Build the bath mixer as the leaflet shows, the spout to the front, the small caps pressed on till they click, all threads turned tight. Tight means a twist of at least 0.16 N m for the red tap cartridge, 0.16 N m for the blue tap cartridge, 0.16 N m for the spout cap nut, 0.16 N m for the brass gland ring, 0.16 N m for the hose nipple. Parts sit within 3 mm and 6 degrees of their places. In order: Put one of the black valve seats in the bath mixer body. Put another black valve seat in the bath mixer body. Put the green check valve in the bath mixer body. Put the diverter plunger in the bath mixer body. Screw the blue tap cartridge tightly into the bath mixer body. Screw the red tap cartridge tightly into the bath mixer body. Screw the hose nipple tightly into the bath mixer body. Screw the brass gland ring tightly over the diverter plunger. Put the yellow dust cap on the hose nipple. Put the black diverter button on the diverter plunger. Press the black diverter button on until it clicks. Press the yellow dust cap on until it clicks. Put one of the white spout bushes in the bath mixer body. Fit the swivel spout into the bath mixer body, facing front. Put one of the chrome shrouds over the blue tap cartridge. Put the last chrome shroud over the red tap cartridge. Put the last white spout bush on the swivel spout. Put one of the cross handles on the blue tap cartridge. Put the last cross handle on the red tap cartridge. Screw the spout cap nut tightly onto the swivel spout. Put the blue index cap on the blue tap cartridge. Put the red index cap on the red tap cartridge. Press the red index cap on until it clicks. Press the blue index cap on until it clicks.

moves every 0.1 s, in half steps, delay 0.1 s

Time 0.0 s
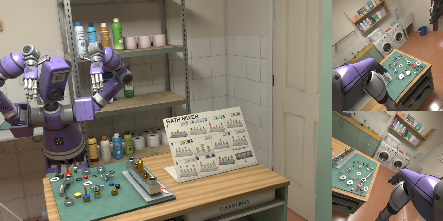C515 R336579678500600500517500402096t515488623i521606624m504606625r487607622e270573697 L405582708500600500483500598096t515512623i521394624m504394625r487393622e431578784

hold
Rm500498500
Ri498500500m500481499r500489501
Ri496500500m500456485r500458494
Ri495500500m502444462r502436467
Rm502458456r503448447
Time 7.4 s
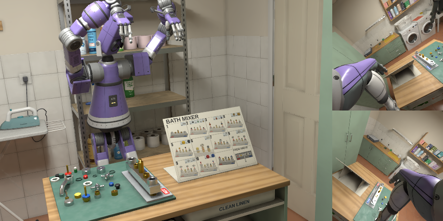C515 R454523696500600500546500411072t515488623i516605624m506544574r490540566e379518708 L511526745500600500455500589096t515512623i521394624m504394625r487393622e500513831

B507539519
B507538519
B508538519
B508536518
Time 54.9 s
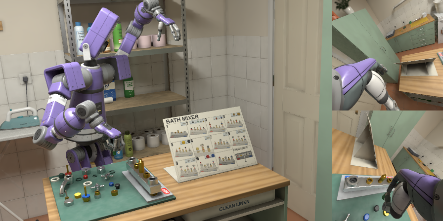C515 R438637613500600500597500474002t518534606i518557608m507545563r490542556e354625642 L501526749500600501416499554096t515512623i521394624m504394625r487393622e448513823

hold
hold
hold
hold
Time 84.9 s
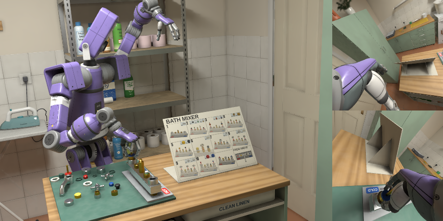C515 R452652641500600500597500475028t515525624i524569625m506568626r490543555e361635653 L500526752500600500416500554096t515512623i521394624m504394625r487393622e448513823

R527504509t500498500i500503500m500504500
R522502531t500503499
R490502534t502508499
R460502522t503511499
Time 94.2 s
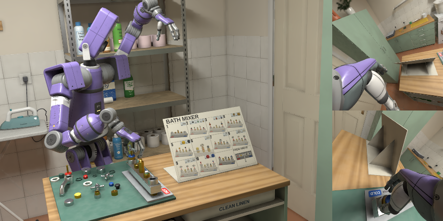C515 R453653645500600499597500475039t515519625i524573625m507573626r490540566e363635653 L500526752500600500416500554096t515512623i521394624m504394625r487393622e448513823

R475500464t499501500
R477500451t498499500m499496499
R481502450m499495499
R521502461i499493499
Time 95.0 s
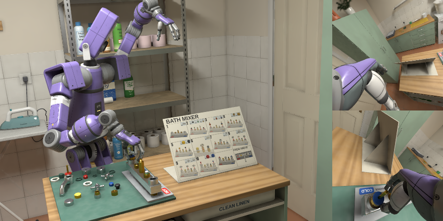C515 R455653636499600500597500474038t513520624i524572625m506573625r490540566e363632650 L500526752500600500416500554096t515512623i521394624m504394625r487393622e448513823

R511500552i500501500
R488498542502498499500t509505501
R460500522500494500500t508509500
R459502487500484500500t503504500
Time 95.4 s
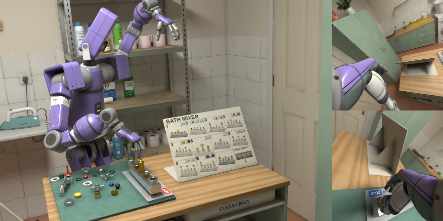C515 R453653645500600500597500476040t515519625i524573625m506574625r490540566e362634653 L500526752500600500416500554096t515512623i521394624m504394625r487393622e448513823

R478500460500472500500t499501500
R485502446501466502500t498499500m500496499e483470466
R494502445501466502500
R533500466500466500500i498494500m500498500
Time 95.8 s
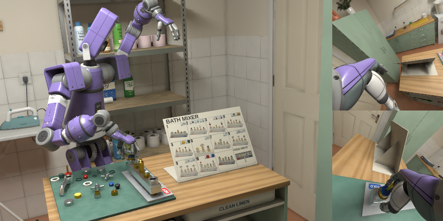C515 R448654637500600500600500497040t516521624i525578626m506574625r490540566e355630648 L500526752500600500416500554096t515512623i521394624m504394625r487393622e448513824

R569500497500466500500i499494499
R546498526500466500500i500498500m500501500
R497498542500468500500i501500500m500501500
R469498531499474498500i500501500
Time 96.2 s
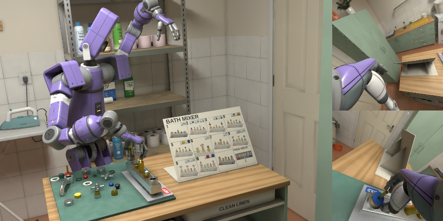C515 R457653638499600500597501522038t513520624i524572625m506573625r490540566e365627643 L500526752500600500416500554096t515512623i521394624m504394625r487393622e448513823

R467498518502480499500i500497500m500497500
R481498507502488499500i500495500m500495500
hold
Ri500495500m500495500
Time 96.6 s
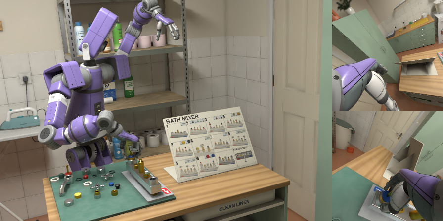C515 R452653641500600500594500535035t515520624i524569625m506570625r490540566e360626642 L500526752500600500416500554096t515512623i521394624m504394625r487393622e448513823

Ri500495500m500495500
Ri500495500m500495500
Ri500499500m500495500
Rt500504499i499498499m500499499
Rt501512498i499494498m500496498r500500498
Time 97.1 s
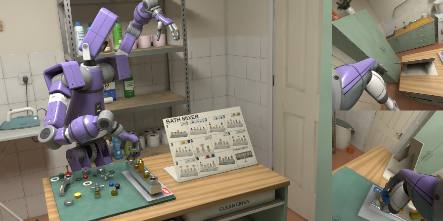C515 R452653641500600500594500535030t515520624i524565626m506565626r490540566e361626642 L500526752500600500416500554096t515512623i521394624m504394625r487393622e448513823

R497500499t502520495i498490497m500492496r500500497
Rt501517496
Rt501516496i498489497m500490497r500500497
Rt501518495i498487496m499489496r500500497
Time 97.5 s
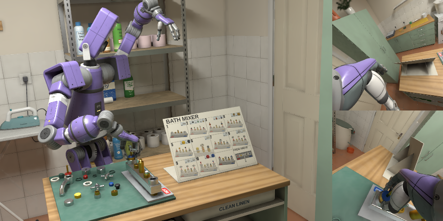C515 R452653641500600500594500535025t515525624i524565625m506564625r490540563e360626642 L500526752500600500416500554096t515512623i521394624m504394625r487393622e448513823

R500498500498504501500t502522494i498485496m499488496
R498498501498516501500t502523493m499488495r500500497
R497498499500530500500m500489495
R499498498500538500500r500501497
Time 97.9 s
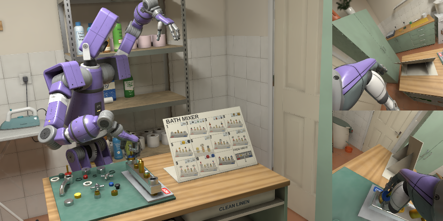C515 R452653641500600500595500530024t514525624i524564626m506563625r490540560e360626643 L500526752500600500416500554096t515512623i521394624m504394625r487393622e448513823

R499498498500540500500
R499498498500540500500
R499498498500540500500t507523493r500501499e501522525
R499498498498540501500
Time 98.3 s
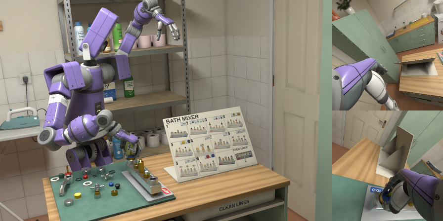C515 R452653641500600500600500501023t511525624i524563625m506563625r490541557e358629646 L500526752500600500416500554096t515512623i521394624m504394625r487393622e448513823

R499498498498538501500t510523493m499488495r500501499
R499498498498528501500
R499498498500518500500
R499498498500514500500t512523493r500501500
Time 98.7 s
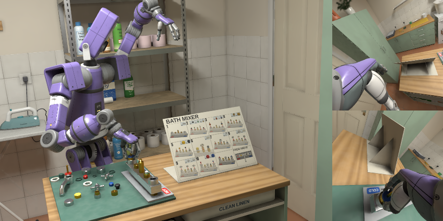C515 R452653641500600500597500475022t510525623i524562625m506564625r490542556e359633651 L500526752500600500416500554096t515512623i521394624m504394625r487393622e448513823

R500500500500498500500
hold
hold
Rt512524493
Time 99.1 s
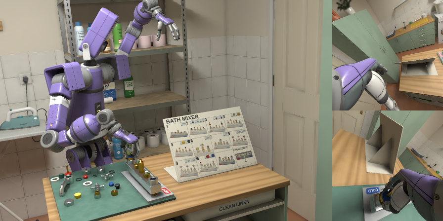C515 R452653641501600500597499474022t511525624i524562625m506563625r490543556e359633652 L500526752500600500416500554096t515512623i521394624m504394625r487393622e448513823

hold
Rt510519495i498491496m500492496
Rt503506499i499497499m500497499
Rt500499500i500501500m500501500
Rt500499500i500501500m500501500
R500498500t500498500i500502500m500502500
R500496500t500498500i500502500m500502500
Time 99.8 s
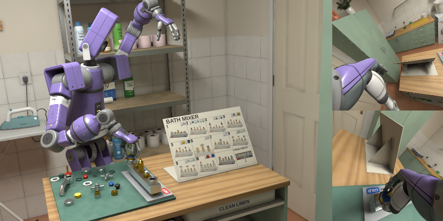C515 R452653641500600500597500474026t511523624i524564625m506565625r490543556e359633652 L500526752500600500416500554096t515512623i521394624m504394625r487393622e448513823

R500490500499500503500t501495500i500507500m500507500r500499501
R500482500t503494500i499510500m500508500r500498505
R500474500t503497500i499508500m500507500r500497507
R500462500t503500500r500498507
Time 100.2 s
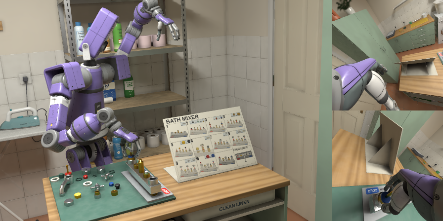C515 R452651641499600500597501474037t512519624i524571625m506571625r490542558e360633651 L500526752500600500416500554096t515512623i521394624m504394625r487393622e448513823

R500450500r500499505
R500448500
R500454500r500500502
R500464500
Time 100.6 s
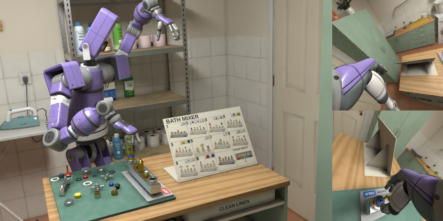C515 R452642641499600500597501474041t515519624i523575625m506574625r490540565e364630647 L500526752500600500416500554096t515512623i521394624m504394625r487393622e448513823

R500478500
R500490500
R500494500
R500498500
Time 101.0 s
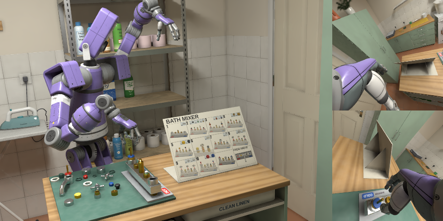C515 R452636641499600500597501474041t515519624i523575625m506574625r490540566e367629645 L500526752500600500416500554096t515512623i521394624m504394625r487393622e448513823

hold
hold
B496498500
B486493500
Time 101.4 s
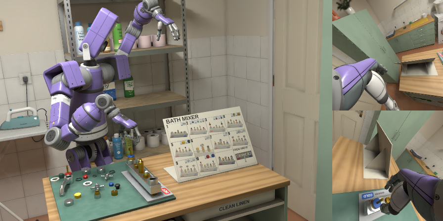C515 R452636641499600500597501474041t515519624i523575625m506574625r490540566e367629645 L500526752500600500416500554096t515512623i521394624m504394625r487393622e448513823

B472487501
B461481501
B454477501
B452476501
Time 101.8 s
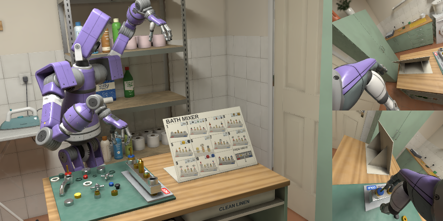C515 R437636643499600500597501474041t515519624i523575625m506574625r490540566e355629646 L486526754500600500416500554096t515512623i521394624m504394625r487393622e436513825

B457479501
B467484501
B481491501
hold
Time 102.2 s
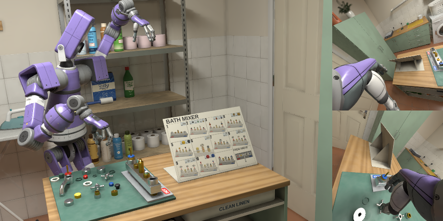C515 R417636645500600500597500474041t515519624i523575625m506574625r490540566e334629649 L465526757500600500415500553096t515512623i521394624m504394625r487393622e415513827

hold
R491510496500490500500 B500500500
R462516495500480500500
R431524495500468500500
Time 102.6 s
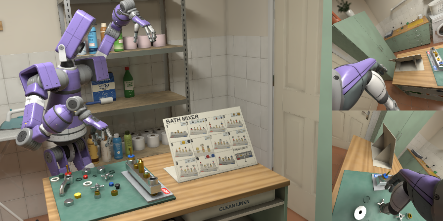C515 R416637645499600500598501479041t515519624i523575625m506574625r490540566e330629649 L467527757499600500415499553096t515512623i521394624m504394625r487393622e413513828

R419534494500458500500
R414542490501452502500e391476511
R406546488501448502500e396472517
R402544490502448499500e409470521
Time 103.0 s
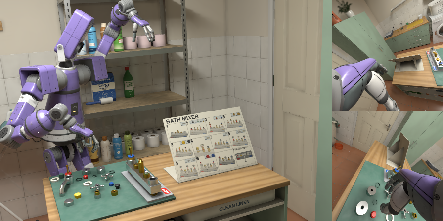C515 R397645643499600500599501512041t515519624i523575625m506574625r490540566e309625650 L465526757500600500415500553096t515512623i521394624m504394625r487393622e413513828

R405540490502450499500e428474521
R426532491500460500500
R450526495499470503500
R470516497499482503500
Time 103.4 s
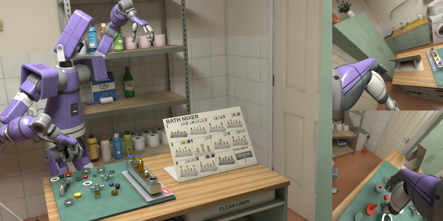C515 R379653642501600500590500544041t515519624i523575625m506574625r490540566e293619655 L465526757500600500415500553096t515512623i521394624m504394625r487393622e413513828

R482508497501490502500
R490504499
hold
R500502500498500501500
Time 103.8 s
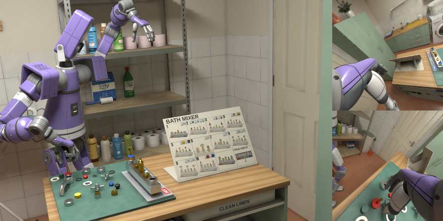C515 R375655641500600500586500550041t515519624i523575625m506574625r490540566e290618655 L465526757500600500415500553096t515512623i521394624m504394625r487393622e413513828

hold
hold
hold
R496508500500494500500
R493518500500488500500
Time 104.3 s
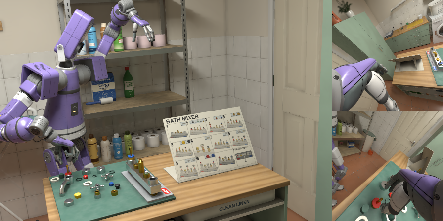C515 R375655641499600500586501550041t515519624i523575625m506574625r490540566e290618655 L465526757500600500415500553096t515512623i521394624m504394625r487393622e413513828

R493538500502488499500
R496556500502492499500
R496558500500496500500
R498548501
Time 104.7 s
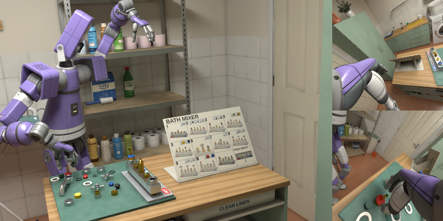C515 R374663641500600500582500557041t515519624i523575625m506574625r490540566e291619656 L465526757500600500415500553096t515512623i521394624m504394625r487393622e413513828

R500530500
R500518500t500502501i500497500m500497500
R500508500t500504501i500495500m500495500
R500504500500498500500t500504500i500495500
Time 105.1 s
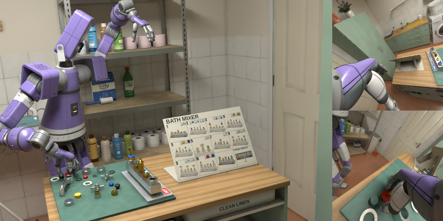C515 R374670641500600500582500558040t515519624i523574625m506574625r490540566e291622658 L465526757500600500415500553096t515512623i521394624m504394625r487393622e413513828

Rt500505500i500495500m500495500
R502500499500500500500t500505500i500495500m500495500
Ri500495500m500495500
Rt500502500i500494500m500495500
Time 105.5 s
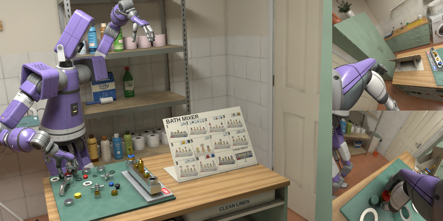C515 R374671641500600500581500558028t515525625i523568626m506568626r490540566e292622658 L465526757500600500415500553096t515512623i521394624m504394625r487393622e413513828

Rt500504499i500498499m500499499
Rt501510498i500498499m500498499r500500498
Rt501514496i499497498m500497497r500500497
Ri499495499m500495498
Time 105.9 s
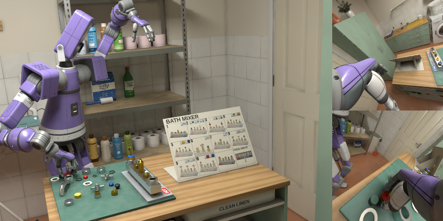C515 R374671641500600500581500558026t515525625i524566625m506566625r490540566e292622658 L465526757500600500415500553096t515512623i521394624m504394625r487393622e413513828

Rt501512497i499493498m500493498r500500497
Rt501510498r500500497
R500498500i499492498
R500492500r500500497
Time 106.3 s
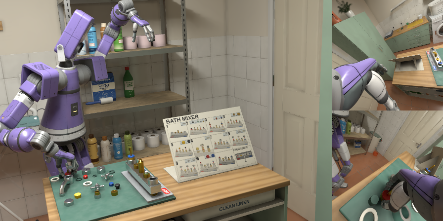C515 R374671641500600500581500558024t515527624i524566625m506566625r490540562e292622658 L465526757500600500415500553096t515512623i521394624m504394625r487393622e413513828

R500484500500502500500
R504470495500504500500t501512497i499495499m500495498r500501497
R514456489500506500500
R534446475500514500500
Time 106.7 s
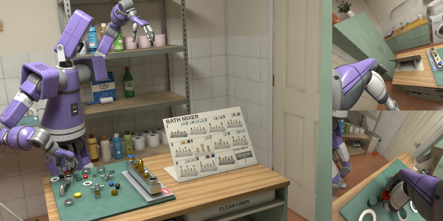C515 R374667641500600500582500557024t515526624i524566625m506565625r490540559e291621657 L465526757500600500415500553096t515512623i521394624m504394625r487393622e413513828

R550444460500522500500r500501498
R566450447500530500500
R578456440499534498500
R582460438499534498500i499494498r500501499e572504465
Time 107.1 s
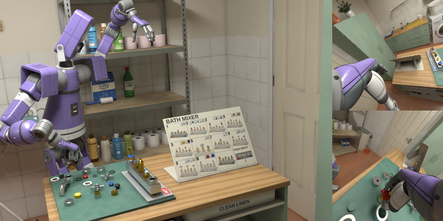C515 R385656633500600500590500543024t515527624i523566625m506566625r490542556e299619650 L465526757500600500415500553096t515512623i521394624m504394625r487393622e413513828

R582460438500536500500e579504468
R583460437500538500500e581500471
R583460437499536498500
R583460437499536498500
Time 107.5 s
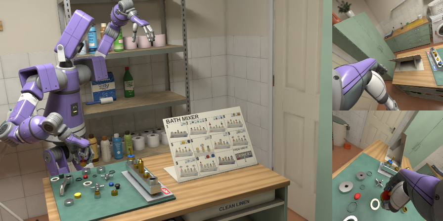C515 R402647619499600501598501517024t515527624i523566625m506566625r490543555e316619642 L465526757500600500415500553096t515512623i521394624m504394625r487393622e413513828

R582462438499536498500
R580462439499536498500
R575466442497532499500
R560474456497526499500
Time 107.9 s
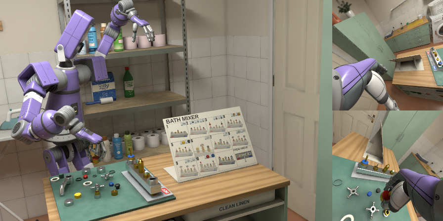C515 R420639605500600501600500490024t515527624i523566625m506566625r490543555e335615637 L465526757500600500415500553096t515512623i521394624m504394625r487393622e413513828

R547478466499520498500
R530486477499514498500
R519492486497508499500
R509496492498504501500
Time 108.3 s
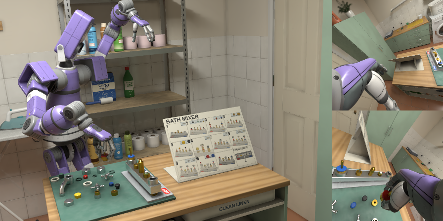C515 R431634597500600501597500475024t515527624i523566625m506566625r490543555e347611636 L465526757500600500415500553096t515512623i521394624m504394625r487393622e413513828

R505498497500502500500
hold
hold
hold
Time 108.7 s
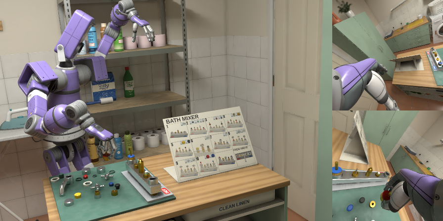C515 R432633595500600500596500473024t515527624i523566625m506566625r490543555e349610636 L465526757500600500415500553096t515512623i521394624m504394625r487393622e413513828

B503502500
B514506500
B528513500
B540519500
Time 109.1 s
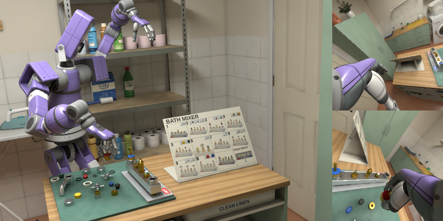C515 R435633595501600500596499473024t515527624i523566625m506566625r490543555e352610635 L467525757501600500415501553096t515512623i521394624m504394625r487393622e415513827

B547522499
B549523499
B544521500
B537517500
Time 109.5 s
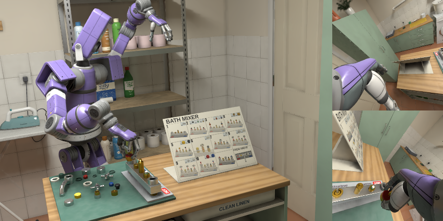C515 R459634592500600500596500472024t515527624i523566625m506566625r490543555e372610633 L493527753500600500416500553096t515512623i521394624m504394625r487393622e437514825

B524511500
B510505500
hold
hold
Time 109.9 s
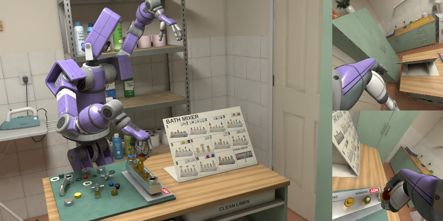C515 R469634591500600500596500472024t515527624i523566625m506566625r490543555e385610631 L503527752499600500416499554096t515512623i521394624m504394625r487393622e450513823

hold
hold
hold
hold
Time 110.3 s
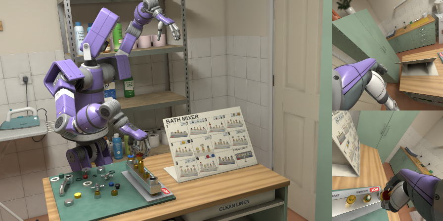C515 R468634591500600500596500472024t515527624i523566625m506566625r490543555e384610631 L501526752500600500416500553096t515512623i521394624m504394625r487393622e449513823

hold
hold
hold
R512514493500504500500
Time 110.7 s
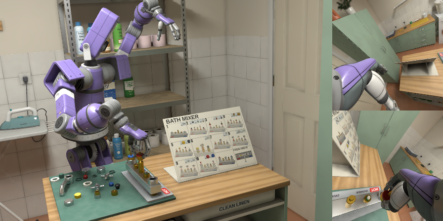C515 R468633591500600500596500472024t515527624i523566625m506566625r490543555e385610631 L501526752500600500416500554096t515512623i521394624m504394625r487393622e449513823

R521530485500508500500
R533546477500512500500
R539556471500516500500
R536552475500514500500
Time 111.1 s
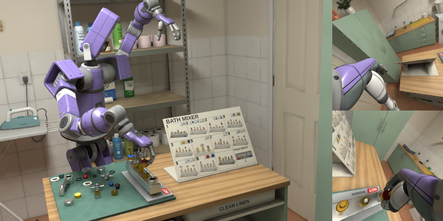C515 R473641587500600501594500466024t515527624i523566625m506566625r490543555e389610633 L501526752500600500416500553096t515512623i521394624m504394625r487393622e449513823

R528540480497510499500
R518524487497508499500
R509512492
R507504496
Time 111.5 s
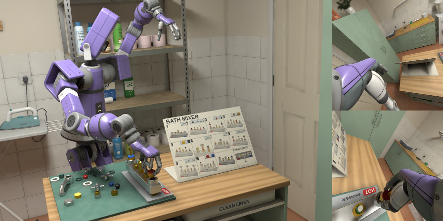C515 R478649583500600500591500459024t515527624i523566625m506566625r490543555e397610635 L501526752500600500416500554096t515512623i521394624m504394625r487393622e449513823

R503502498
hold
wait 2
R499504503
R498510504
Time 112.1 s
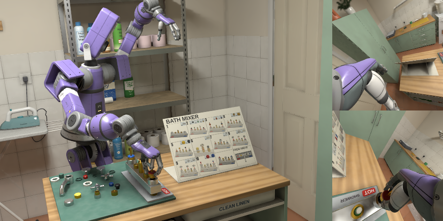C515 R479649583500600500591500459024t515527624i523566625m506566625r490543555e398609635 L501526752500600500416500554096t515512623i521394624m504394625r487393622e449513823

R499512503
R501508502
R501506502
hold
